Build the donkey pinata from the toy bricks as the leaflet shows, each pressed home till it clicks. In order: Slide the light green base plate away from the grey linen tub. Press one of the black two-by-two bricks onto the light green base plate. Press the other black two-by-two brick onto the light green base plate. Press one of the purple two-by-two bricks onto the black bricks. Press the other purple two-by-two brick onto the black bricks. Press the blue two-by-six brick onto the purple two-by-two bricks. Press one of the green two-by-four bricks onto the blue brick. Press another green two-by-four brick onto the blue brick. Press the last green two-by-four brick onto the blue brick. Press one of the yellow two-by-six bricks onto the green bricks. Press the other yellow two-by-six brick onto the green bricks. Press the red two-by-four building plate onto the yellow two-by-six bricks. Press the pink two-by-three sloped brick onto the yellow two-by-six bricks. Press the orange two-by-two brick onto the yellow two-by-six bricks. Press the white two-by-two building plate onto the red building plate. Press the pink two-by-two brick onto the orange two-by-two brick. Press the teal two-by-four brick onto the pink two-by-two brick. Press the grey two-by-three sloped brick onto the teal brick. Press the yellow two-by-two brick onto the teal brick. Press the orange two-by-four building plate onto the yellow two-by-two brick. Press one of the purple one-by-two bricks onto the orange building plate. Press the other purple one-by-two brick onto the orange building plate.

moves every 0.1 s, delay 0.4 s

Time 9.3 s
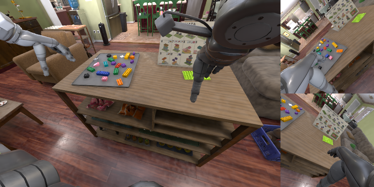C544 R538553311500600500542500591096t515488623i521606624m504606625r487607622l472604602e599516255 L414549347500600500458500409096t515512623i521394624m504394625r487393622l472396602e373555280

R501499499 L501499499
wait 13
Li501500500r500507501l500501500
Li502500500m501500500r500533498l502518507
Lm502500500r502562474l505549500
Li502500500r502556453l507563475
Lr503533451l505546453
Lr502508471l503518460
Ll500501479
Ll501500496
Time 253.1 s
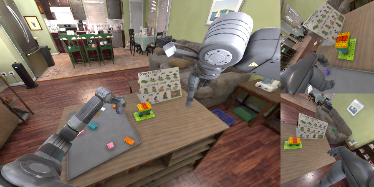C536 R547559330500600500542500591096t515488623i521606624m504606625r487607622l472604602e603524265 L463633385500600501463501407053t515487625i524419625m506419626r490460566l478461560e412610303

L464506485499480501500
L464506485499480500500
L464506486500480500500
L464507485500479501500
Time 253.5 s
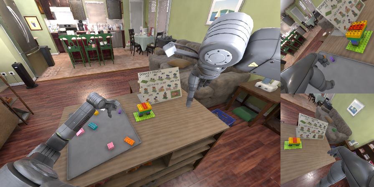C536 R547559330500600500542500591096t515488623i521606624m504606625r487607622l472604602e603524265 L449636379501600501489501401053t515487625i524419625m506419626r490460566l478461560e404612294

L464506485500480501500
L464507485500480500500
L464506486500480500500
L464507486500480501500
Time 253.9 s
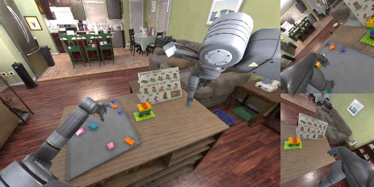C536 R547559330500600500542500591096t515488623i521606624m504606625r487607622l472604602e603524266 L435639374501600500517500401053t515487625i524419625m506419626r490460566l478461560e401613285

L465506486500480501500
L464507485499480501500
L464509485499480500500e499502487
L464513486500483500500
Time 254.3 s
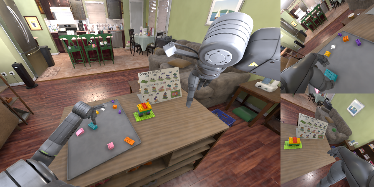C536 R547559330500600500542500591096t515488623i521606624m504606625r487607622l472604602e603524266 L420642368501600501543500410053t515487625i524419625m506419626r490460566l478461560e399616277

L465516486500486500500
L475517490500492501500
L486516494
L496511498
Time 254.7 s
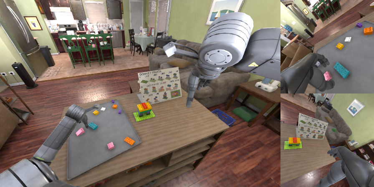C536 R547559330500600500542500591096t515488623i521606624m504606625r487607622l472604602e603524266 L406646363500600500566500425053t515487625i524419625m506419626r490460566l478461560e399618271

L500504499500500500500
hold
hold
hold
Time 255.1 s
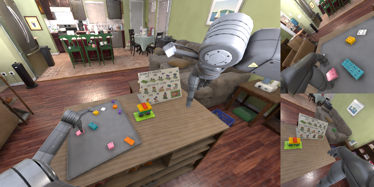C536 R547559330500600500542500591096t515488623i521606624m504606625r487607622l472604602e603524266 L397653360500600500573500432053t515487625i524419625m506419626r490460566l478461560e400619266

L501505500t500494500i500505500m500505500
L501511500
L501514499i500505500m500505500
L501511499t500496500i500505500m500505500
L501506499t500496500i500505500m500505500
R501499499 Lt500496500i500505500m500506500
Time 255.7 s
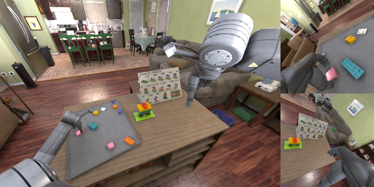C536 R547559330500600500543500591096t515488623i521606624m504606625r487607622l472604602e603524266 L397654360500600500573500431051t515486625i524420625m506420626r490460566l478461560e400619266

Lt500495500i500505500m500506500
Lt500495500i500505500m500506500
Lt500495500i500505500m500506500
L501497500t500499500i500501500m500501500
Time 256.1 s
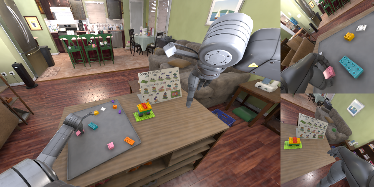C536 R547559330500600500542500591096t515488623i521606624m504606625r487607622l472604602e603524266 L397659359500600500573500431038t515480625i524427625m506427626r490460566l478461560e401620265

L502491500t501492498i499502499m500503498r500500499l501500499
L506483502t501485496i499505498m500506497r500500497l501500497
L517475506500501500500t502481495i499508498m500508497
L530472510500502500500t501483495m500509497r500500497e501497522
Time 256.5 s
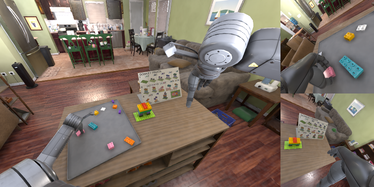C536 R547559330500600500542500591096t515488623i521606624m504606625r487607622l472604602e603524266 L397659360500600500573500431029t515476625i524432626m506432626r490460566l478461560e401620265

L542474515500504500500i499509498r500500497l501500497
L550478518500506500500
L554482519500508500500r500500497
L554484519500508500500r500500497l500500498
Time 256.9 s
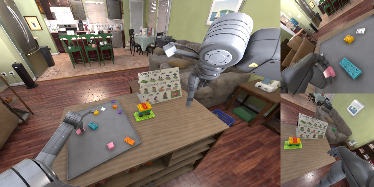C536 R547559330500600500542500591096t515488623i521606624m504606625r487607622l472604602e603524266 L399654361500600500573500431027t515474624i524432625m506433625r490460564l479461557e401620267

L555485519500508500500
L556485520500508500500
L555485519500508500500r500499498l500499498
L555485519500508500500
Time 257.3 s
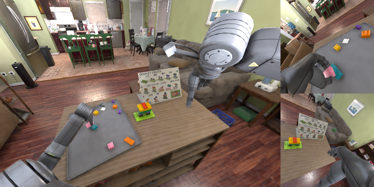C536 R547559330500600500543500591096t515488623i521606624m504606625r487607622l472604602e603524266 L417645367500600500568500426027t515474624i524432625m506433625r490460561l479461555e405620278

L554485519500508500500
L555485519500508499500r499499499l500499499
L555485519500508499500
L554485518500508499500e534491528
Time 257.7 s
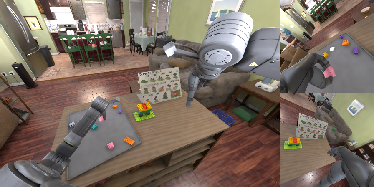C536 R547559330500600500543500591096t515488623i521606624m504606625r487607622l472604602e603524265 L438640375500600500559500419027t515474624i524432625m506433625r490460558l479460553e415620292

L554485518501508500500r500498499l500499500
L553485518501508500500
L555485519501508500500
L554487519500508499500
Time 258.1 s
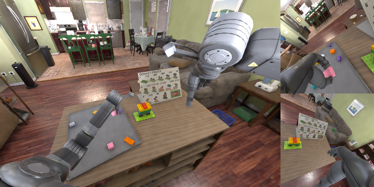C536 R547559330500600500543500591096t515488623i521606624m504606625r487607622l472604602e603524265 L459634383500600500550500414027t515474624i524432625m506433625r490459557l478459551e428619304

L552491517500507499500
L547496515501505500500
L533504510501503500500
L519510506
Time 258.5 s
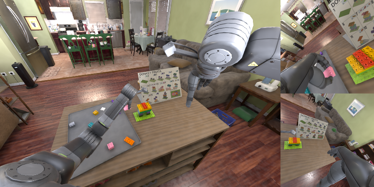C536 R546559330500600500543500591096t515488623i521606624m504606625r487607622l472604602e602524265 L480629391499600500541500409027t515474624i524432625m506433625r490457556l478458551e443614314

L506509501
hold
L500499499
hold
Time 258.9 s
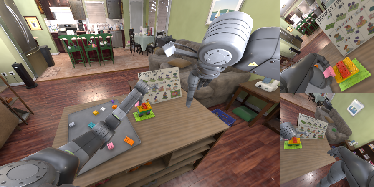C536 R546559330500600500543500591096t515488623i521606624m504606625r487607622l472604602e602523265 L498627397500600500534500406027t515474624i524432625m506433625r490457556l478458551e456609320

hold
L499501499
L498503498501501499500
L498505498
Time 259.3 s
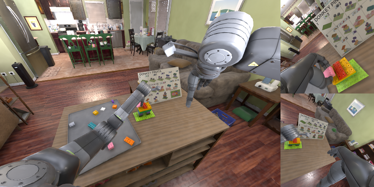C536 R546558329500600500542500591096t515488623i521606624m504606625r487607622l472604602e602523265 L500630398500600500534500406027t515474624i524432625m506433625r490457556l478458551e458609319

L500505499
L501503500
L502503500
hold
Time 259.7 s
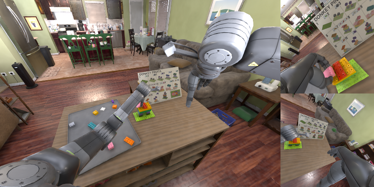C536 R546559330500600500542500591096t515488623i521606624m504606625r487607622l472604602e602523265 L499631398501600501533500406027t515474624i524432625m506433625r490457556l478458551e457609319

L501501499
L500501498
L500502498
hold
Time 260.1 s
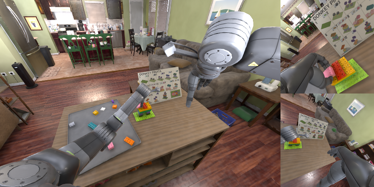C536 R546559330500600500542500591096t515488623i521606624m504606625r487607622l472604602e602523265 L500633398501600501533501406027t515474624i524432625m506433625r490457556l478458551e457610318

hold
L500498499
L500497498
L500497498
L500498498
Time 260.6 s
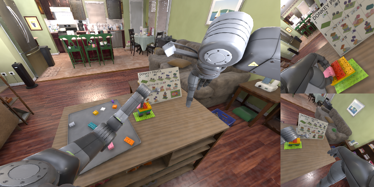C536 R546558330500600500542500591096t515488623i521606624m504606625r487607622l472604602e602524265 L500634398501600501533501406027t515474624i524432625m506433625r490457556l478458551e457611318

L500500498
L500501499
L500501499
hold
hold
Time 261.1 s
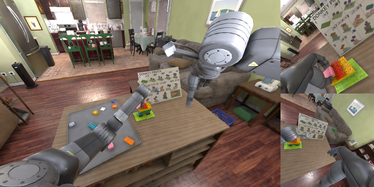C536 R546559330500600500543500591096t515488623i521606624m504606625r487607622l472604602e602524265 L500633398501600501533500406027t515474624i524433625m506433625r490457556l478458551e457611318

L500502499t502472491i499514496m499514494r500500501
L500504499t505459481i497521492m499521490
L500506499t505457480i497522492m499522490
L500508498r500500499
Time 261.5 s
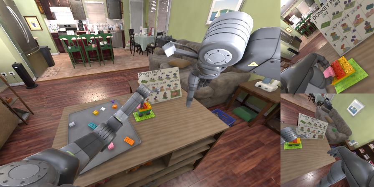C536 R546558330500600500542500591096t515488623i521606624m504606625r487607622l472604602e602524265 L500634398501600501533501406027t515474624i524433625m506433625r490457556l478458551e457611318

L500508499
L500508499
hold
hold
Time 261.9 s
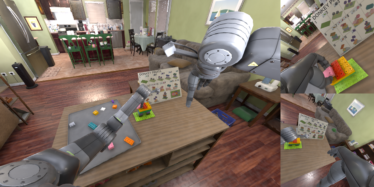C536 R546558330500600500542500591096t515488623i521606624m504606625r487607622l472604602e602524266 L500634399501600501533501406025t515474624i523433625m506434625r490457557l478458551e457611318

L500505498
L500503498
L500502498
L500500498
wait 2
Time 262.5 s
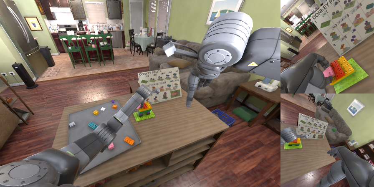C536 R546559330500600500543500591096t515488623i521606624m504606625r487607622l472604602e602524266 L500635399501600502533501406025t515473624i523433625m507433625r490457556l478458551e457611318

L500500498t504467486i498517494m499517493
L500499498t501488497i499506499m500506498
Lt500501500i500499500m500499500
L500498499t500501500
